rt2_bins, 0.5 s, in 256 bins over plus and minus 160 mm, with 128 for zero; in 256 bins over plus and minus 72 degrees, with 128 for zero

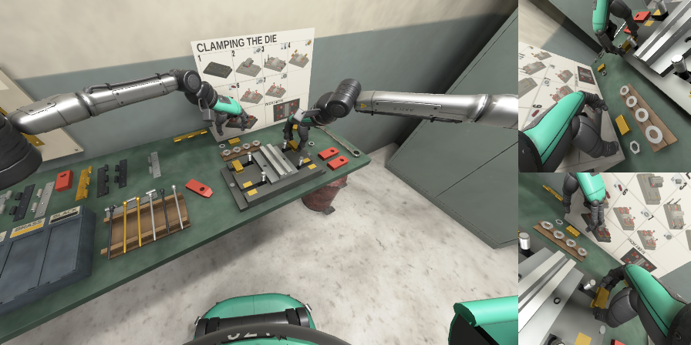R 575 -169 51, -1 0 -100, 92 39 -1, 35, tips 15 20 124, 24 70 125, 6 70 125, -10 43 56, -22 42 51. L 657 37 59, 21 6 -98, -38 93 -2, 62, tips 15 -8 125, 24 -85 125, 6 -85 125, -10 -40 66, -21 -39 59. Base. Camera 144 -8 426, 64 -7 -76, -9 -100 1

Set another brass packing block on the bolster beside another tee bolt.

0 128 128 127 128 128 128 201 126 114 132 129 136 130 128 135 130 128 128 128 128 128 128 127 127 125 128 128 128 110 128 125 128 128 132 128 128 132 128 128 128 128 128 128 128 128 128 128
